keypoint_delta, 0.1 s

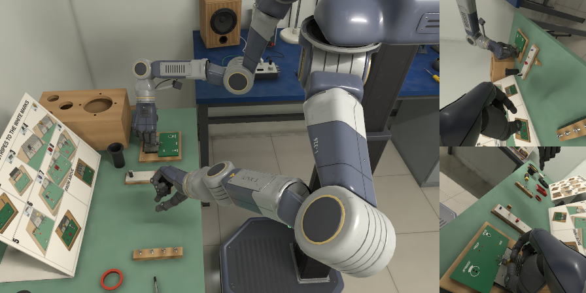R -214 825 880, -1 100 0, 3 0 -100, 1, tips 17 34 107, 20 55 108, 7 44 66, -10 41 58, -21 40 53. L -140 704 540, -67 73 -17, 24 -1 -97, 4, tips 15 -33 125, 16 -60 125, 6 -44 74, -10 -40 66, -21 -39 59. Base. Camera 855, 1 69 72, 100 -1 0

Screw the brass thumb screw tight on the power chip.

R500502502508501494493501506t501505497i500493496m500500498r500500498l500500499 L500500500498500504501500495t500501499i499500500m500500499r500500500l500500499 B500500500
